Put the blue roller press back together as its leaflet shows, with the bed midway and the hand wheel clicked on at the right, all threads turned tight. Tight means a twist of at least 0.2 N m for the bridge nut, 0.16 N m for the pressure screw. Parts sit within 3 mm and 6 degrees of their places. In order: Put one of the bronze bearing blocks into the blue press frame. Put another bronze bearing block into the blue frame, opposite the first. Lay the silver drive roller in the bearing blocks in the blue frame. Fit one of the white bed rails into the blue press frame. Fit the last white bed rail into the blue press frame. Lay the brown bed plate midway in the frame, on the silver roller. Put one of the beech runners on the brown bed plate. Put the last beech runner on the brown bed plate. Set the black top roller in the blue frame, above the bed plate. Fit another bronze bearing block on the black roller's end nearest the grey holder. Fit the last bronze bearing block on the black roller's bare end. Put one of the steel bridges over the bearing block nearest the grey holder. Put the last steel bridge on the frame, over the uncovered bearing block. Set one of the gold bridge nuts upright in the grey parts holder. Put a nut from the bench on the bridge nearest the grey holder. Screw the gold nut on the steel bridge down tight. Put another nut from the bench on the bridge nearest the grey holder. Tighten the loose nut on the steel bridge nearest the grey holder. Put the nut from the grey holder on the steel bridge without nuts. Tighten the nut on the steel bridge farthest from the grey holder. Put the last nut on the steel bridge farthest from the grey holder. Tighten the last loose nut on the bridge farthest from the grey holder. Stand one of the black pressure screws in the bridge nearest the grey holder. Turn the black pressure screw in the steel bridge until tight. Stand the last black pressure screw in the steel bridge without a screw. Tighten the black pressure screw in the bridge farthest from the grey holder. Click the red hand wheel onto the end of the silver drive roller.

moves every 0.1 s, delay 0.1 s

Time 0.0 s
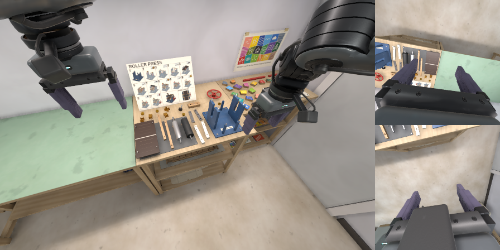C550 R559583315500600500596500530094e609510259 L446555308500600500404500471094e447502232 E483550

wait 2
L500502500500501499500
L501504500499503498500
L502507500498505497500
L503510500498507496500
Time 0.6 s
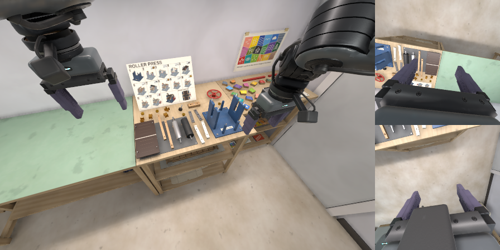C550 R559583315500600500596500530094e610510259 L446556308501600500404501473094e446502232 E483550

L502512500498508494500
L503514501497510492500
L504517500497512491500e484509509
L506518499498514490500e480511509
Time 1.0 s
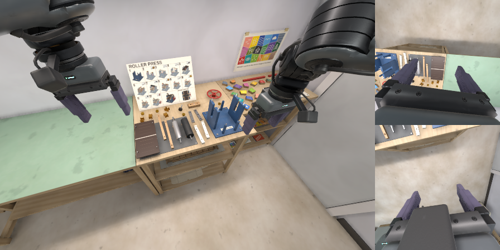C550 R559583315500600500596500530094e610510259 L448562308511599494401511487094e439505235 E483550

L505519499498515488500e477512508
L506520498498517486500e475513508
L507520498499518485500e473515507
L507520497501518484500e470518508
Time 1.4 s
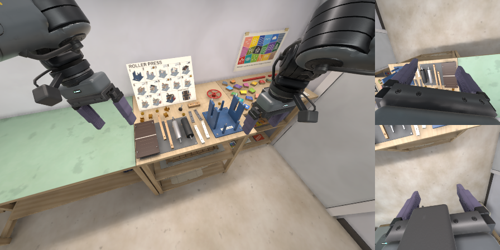C550 R559583315500600500596500530094e609510259 L450570307526596487404527508094e431509238 E483550

L506520496502519482500e467522507
L505518496504520480500e466524506
L505517496506520478500e465527504
L503515495508519477500e463530501
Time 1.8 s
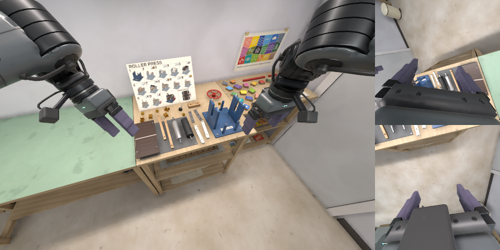C550 R559584315500600500596500530094e610510259 L453579306546586480421550536094e417519241 E483550

L501513494510518476500e463532499
L498511495513517476500e462534495
L495509495516515475500e462537492
L490507494518513475500e462539488
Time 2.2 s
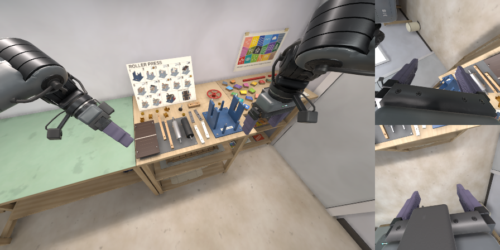C550 R559583315500600500596500530094e610510259 L454585303568569475457565563094e401532241 E483550

L486506494521511475500e464540484
L481504494524509475500e465541479
L475503493526506477500e467540474
L470502491529503479500e469540468
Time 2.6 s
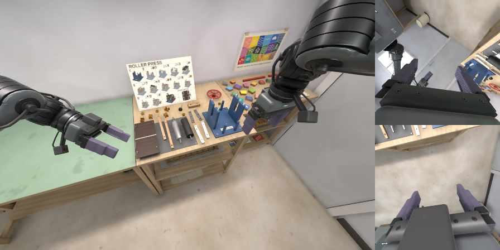C550 R559583315500600500596500530094e610510259 L448587301586546480493549587094e385550234 E483550

L465502490531501481500e471537465
L460502488533498484500e475535458
L456501486534495487500e477533454
L452501482535493491500e480527450
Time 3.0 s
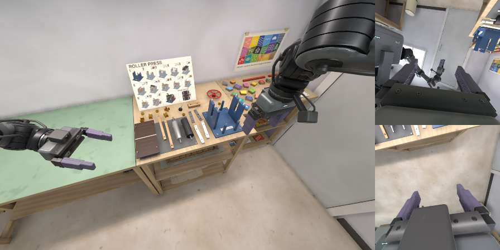C550 R559583315500600500596500530094e610510259 L433588296597525496504504600094e372566218 E483550

L449500478536492496500e485518447
L448499475536491500500e489512446
L448497472536490504500e493507444
L449495468536489509500e497502441
